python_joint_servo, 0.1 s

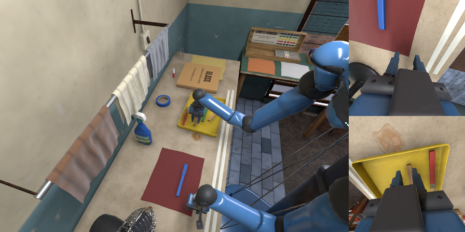R joints 17 19 89 0 -108 -102, 523 -351 907, 0 1 -100, 100 -9 0, 30. L joints -5 -4 115 -1 -101 -87, 438 186 897, 17 0 -98, -98 3 -17, 40. Torso joints 736. Base. Camera 449 448 1845, 18 -64 -75, -97 -26 -1
right.servo_j([0.298, 0.323, 1.561, 0.005, -1.888, -1.776])
right.gripper.move(0.030)
left.servo_j([-0.091, -0.072, 2.015, -0.014, -1.770, -1.511])
left.gripper.move(0.040)
torso.move(0.736)
base.move(0.000, 0.000, 0.000)

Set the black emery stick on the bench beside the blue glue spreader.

right.servo_j([0.369, 0.354, 1.514, 0.005, -1.872, -1.838])
